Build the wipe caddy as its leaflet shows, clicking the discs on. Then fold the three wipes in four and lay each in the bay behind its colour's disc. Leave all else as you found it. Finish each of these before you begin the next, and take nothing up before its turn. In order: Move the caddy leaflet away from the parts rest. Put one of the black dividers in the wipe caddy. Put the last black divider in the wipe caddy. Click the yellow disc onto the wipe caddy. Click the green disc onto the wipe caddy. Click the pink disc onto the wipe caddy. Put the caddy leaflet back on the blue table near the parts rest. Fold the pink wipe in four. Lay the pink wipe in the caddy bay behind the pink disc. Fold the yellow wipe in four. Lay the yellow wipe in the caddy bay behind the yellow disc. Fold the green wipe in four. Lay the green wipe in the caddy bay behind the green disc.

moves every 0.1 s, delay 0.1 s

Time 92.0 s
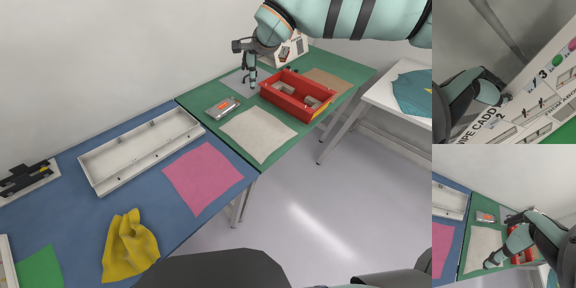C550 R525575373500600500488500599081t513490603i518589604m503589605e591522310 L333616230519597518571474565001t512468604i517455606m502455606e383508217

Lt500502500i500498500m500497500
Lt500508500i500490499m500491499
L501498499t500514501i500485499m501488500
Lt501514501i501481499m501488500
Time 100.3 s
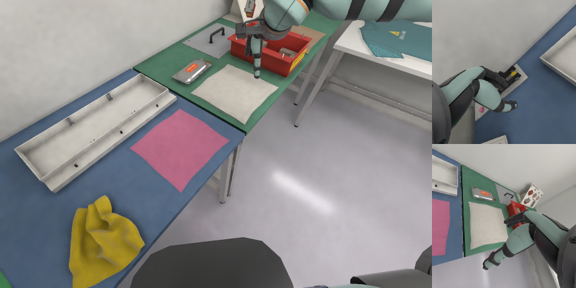C554 R526572363500600500489500599081t513490603i518589604m503589605e595518300 L339603291500600500584500446035t513484605i518437605m504437605e375585213

B482520434
B484518441
B486514452
B489510465
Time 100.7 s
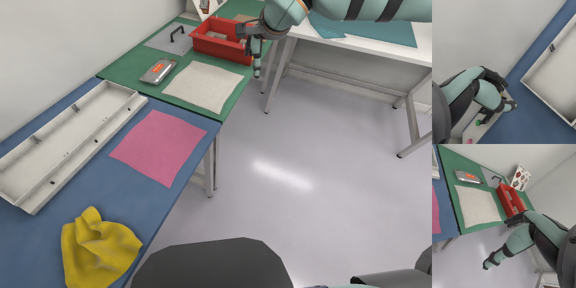C554 R526572363500600500488500599081t513490603i518589604m503589605e594519304 L340604291500600500584499446035t513484605i518437605m504437605e377585212

B494506479
B498503490
B497504487
B493508473
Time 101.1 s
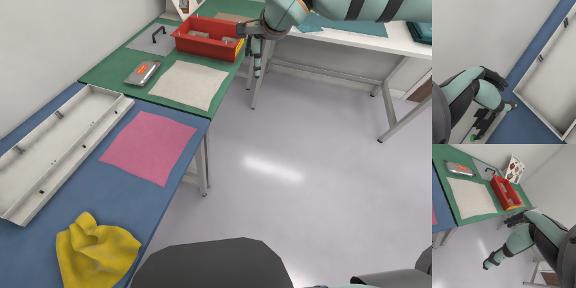C554 R526572363500600500488500599081t513490603i518589604m503589605e594519303 L340603291500600500584500446035t513484605i518437605m503437605e376585212

B490512457
B487515445
B485518439
B485518438
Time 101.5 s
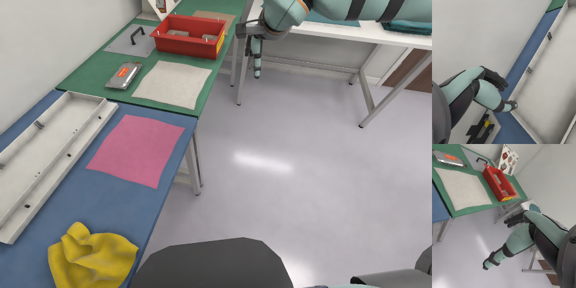C554 R526572363500600500489500599081t513490603i518589604m503589605e594518304 L339603291500600500584500446035t513484605i518437605m504437605e377585211

B487516442
B489514451
B492510465
B496505483
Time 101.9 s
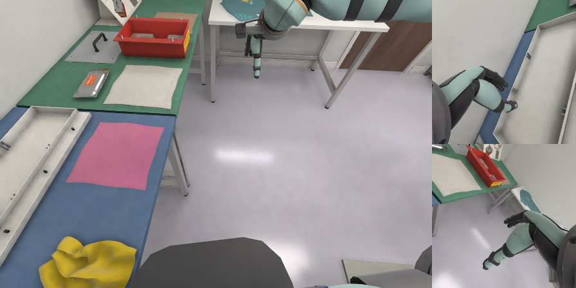C554 R526572363500600500488500599081t513490603i518589604m503589605e595519303 L339604291500600500584499446035t513484605i518437605m504437605e377585212

hold
hold
hold
hold
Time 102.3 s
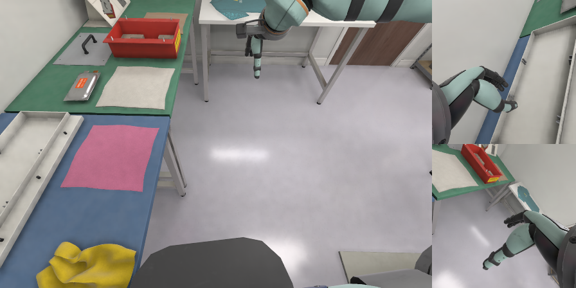C554 R526572363500600500489500599081t513490603i518589604m503589605e594519304 L339603291500600500584500446035t513484605i518437605m504437605e377585211

hold
L496500486499498501500t500498499
L491502473498496501500i500501500m500501500
L488505462497494501500t500499500
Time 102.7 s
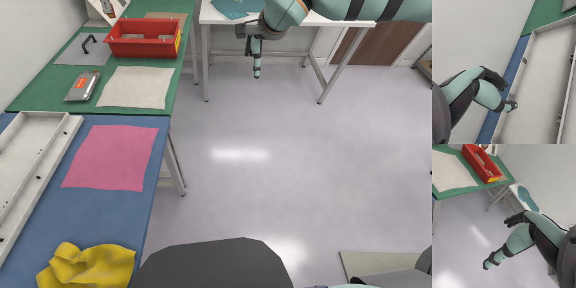C554 R526572363500600500489500599081t513490603i518589604m503589605e594519303 L338604287500600499585500448034t513483605i518437605m504437605e378586207

L485507454496493502500
L484506452496492502500
L483506451496492502500
L483507451496492502500
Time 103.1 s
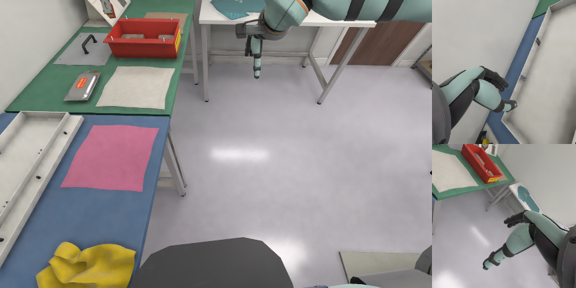C554 R526572363500600500489500599081t513490603i518589604m503589605e594519304 L330608265498600493591499459032t513483605i518438605m504438605e383587194

L483507451496491502500
L484506451496491502500
L484506451496492502500e513503482
L484506450496492501500
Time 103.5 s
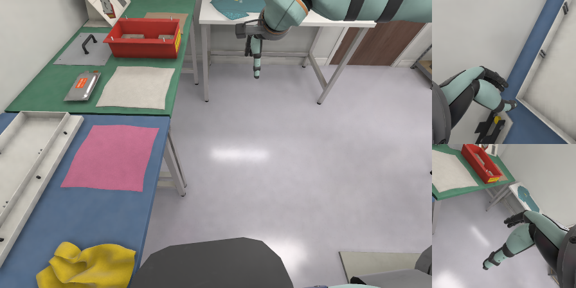C554 R526572363500600500489500599081t513490603i518589604m503589605e594519304 L323611246497599488595499469032t513483605i518438605m504438605e389588184

L484506450495491501500
L485505451495491502500
L485505451496491502500
L485505451496491501500
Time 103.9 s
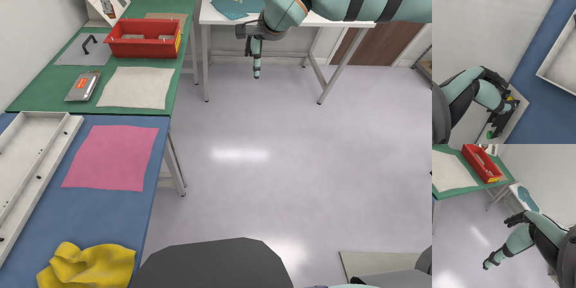C554 R526572363500600500489500599081t513490603i518589604m503589605e594519304 L315615221498598481599499484032t513483605i518438605m504438605e394587177

L485506451496491501500
L486505454497492501500
L488504459497493501500
L491502469497494501500
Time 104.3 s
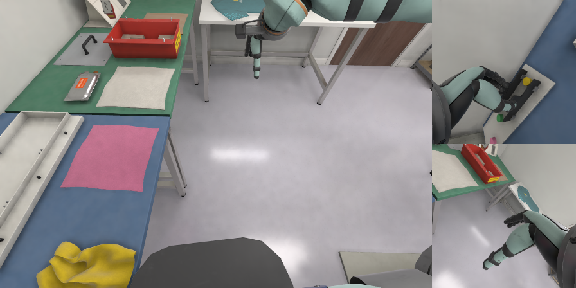C554 R526572363500600500489500599081t513490603i518589604m503589605e594519304 L309617203500597477600499495032t513483605i518438605m504438605e396585174

L495501480498496501500
L498499490
hold
L501498499
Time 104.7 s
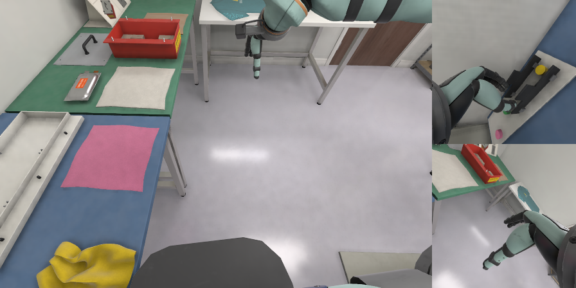C554 R526572363500600500489500599081t513490603i518589604m503589605e594519304 L307618195500597474600500500032t513483605i518438605m504438605e396585173

hold
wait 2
L501498500
L500499501
hold
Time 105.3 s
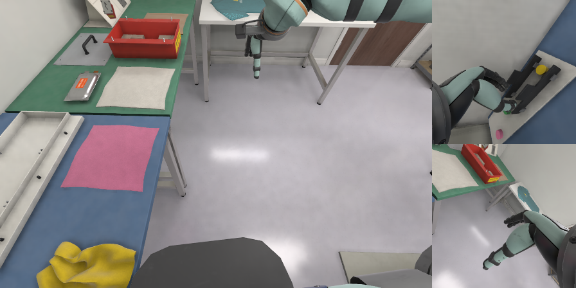C554 R526572363500600500489500599081t513490603i518589604m503589605e594519304 L307619195500597474600500500032t513483605i518438605m504438605e396585173

hold
hold
L502507502t500495500i500505500m500505500
L503516504
L502521503t500495500i500505500
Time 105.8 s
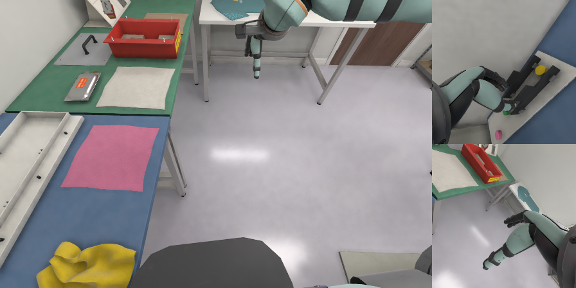C554 R526572363500600500489500599081t513490603i518589604m503589605e594519304 L307622196500597474600500500026t513480605i518441605m504441605e396587174

L502521501t500495500i500505500m500505500
L502517500t500495500i500505500m500505500
L501511499i500505500
L501505499t499495500i500505500m500505500
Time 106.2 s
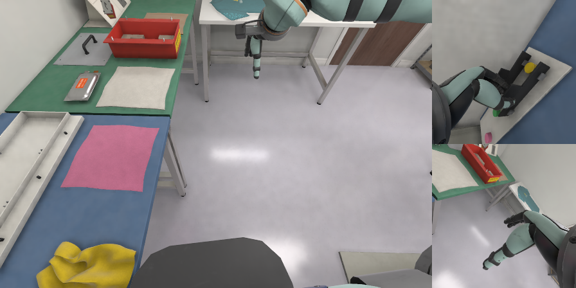C554 R526572363500600500489500599081t513490603i518589604m503589605e594519304 L307630197500597474600500500017t513475605i518446605m504446605e397590176

Lt499495500i500505500m500505500
Lt500495500i500505500m500505500
Lt500495500i500505500m500505500
Lt500494500i500505500m500505500
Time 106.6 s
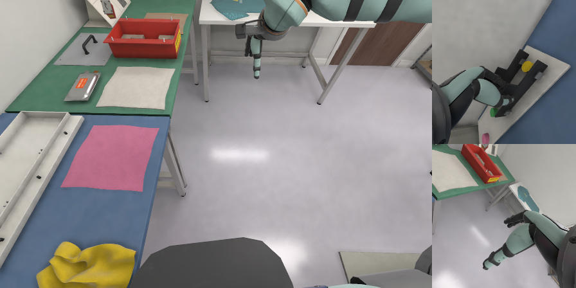C554 R526572363500600500489500599081t513490603i518589604m503589605e594519304 L307631197500597474600500500006t513470605i518452606m504451605e397590176

Lt500494500i500506500m500505500
Lt500497499i500502499m500501500
Lt501487495i499508496m500503498
Lt503477489i498515492m500507496
